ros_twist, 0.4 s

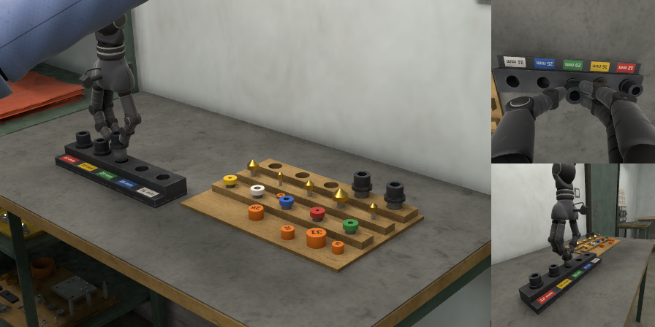R 607 73 109, 0 5 -100, -11 99 5, 21, tips 0 -23 176, 15 20 177, -15 23 178. Camera -223 -1445 751, 57 72 -39, 78 -63 -4

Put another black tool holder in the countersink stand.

twist: {linear: {x: 0.000, y: 0.002, z: -0.018}, angular: {x: 0.00, y: 0.00, z: 0.00}}
gripper: {position: 0.006}
thumb: {thumb_x: 0.000, thumb_y: 0.000, thumb_z: 0.000}
index: {index_x: 0.000, index_y: 0.000, index_z: 0.000}
middle: {middle_x: 0.000, middle_y: 0.000, middle_z: 0.000}
